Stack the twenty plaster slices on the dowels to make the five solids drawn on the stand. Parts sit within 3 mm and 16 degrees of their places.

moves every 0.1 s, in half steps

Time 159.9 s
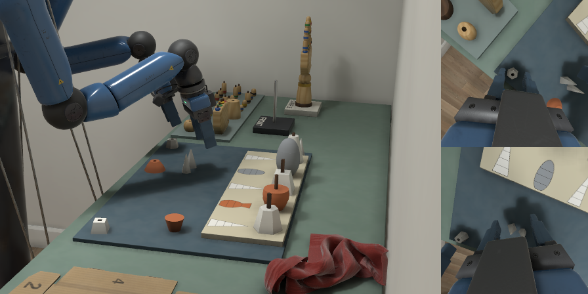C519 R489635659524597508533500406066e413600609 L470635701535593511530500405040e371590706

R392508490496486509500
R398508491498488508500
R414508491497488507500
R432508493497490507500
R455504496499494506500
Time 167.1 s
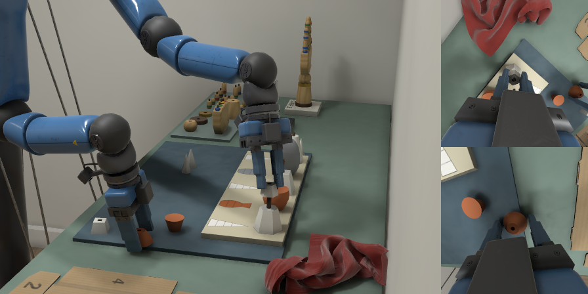C519 R461652554521597513476518405060e387603599 L525627563511593464404500471026e466566644

R503498498517494497494 L500540500
R502498499508498497500 L500532500
L500518500500500500516
L498508501
R498500501500500500494
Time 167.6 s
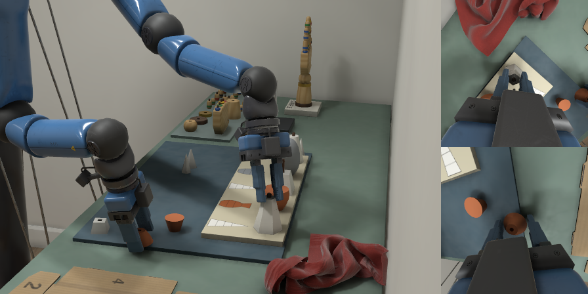C519 R462651554522596519478524405049e390603597 L525634563511593464404500471026e467564643

R500500500
R500500500500500500494
hold
R500500500500500500494
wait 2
R500492500 L498496511
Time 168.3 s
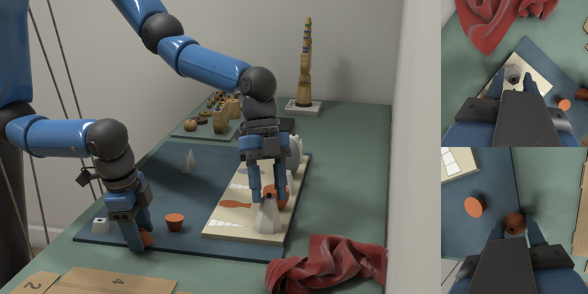C519 R462651554522596519478524406048e390603597 L525634563511593464404500471042e467564643

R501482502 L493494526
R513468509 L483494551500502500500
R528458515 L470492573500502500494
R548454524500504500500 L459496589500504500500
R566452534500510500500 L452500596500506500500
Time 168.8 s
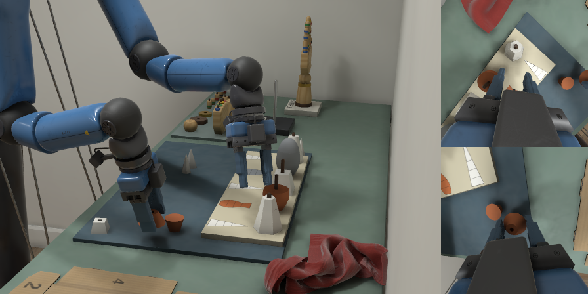C519 R468643557523596518476524406048e393603595 L519632578511593464404500473042e458582657

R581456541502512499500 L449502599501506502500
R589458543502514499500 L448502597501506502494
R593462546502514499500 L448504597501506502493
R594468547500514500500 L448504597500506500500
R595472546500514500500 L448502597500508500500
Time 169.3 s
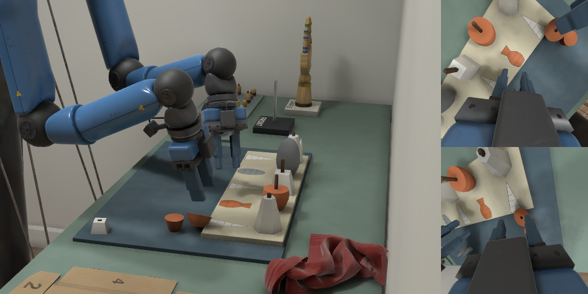C519 R492632569524596515464524410042e407602588 L505632605509593463402500478029e441597678

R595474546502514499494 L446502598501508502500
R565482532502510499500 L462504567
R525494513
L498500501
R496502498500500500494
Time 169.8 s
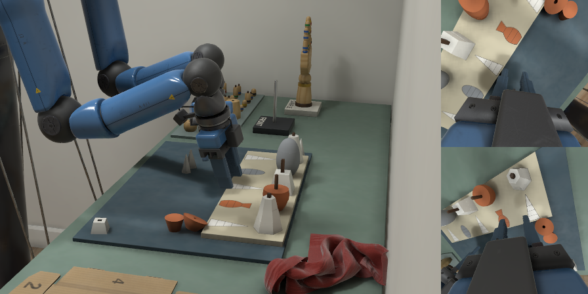C519 R506628576526596514458524413036e418600587 L497633619507593463402500481029e433601687

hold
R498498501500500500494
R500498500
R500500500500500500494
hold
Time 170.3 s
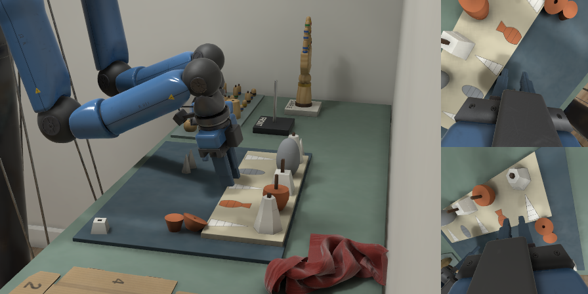C519 R506628576526596514458524413019e418600587 L497633619507593463402500481029e433601687

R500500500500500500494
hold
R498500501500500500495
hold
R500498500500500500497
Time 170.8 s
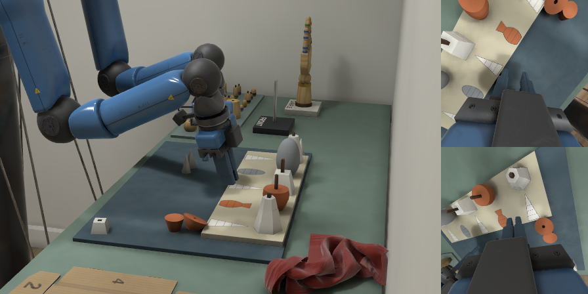C519 R506629576526596514458524413006e418600588 L497633619507593463402500481029e433601687

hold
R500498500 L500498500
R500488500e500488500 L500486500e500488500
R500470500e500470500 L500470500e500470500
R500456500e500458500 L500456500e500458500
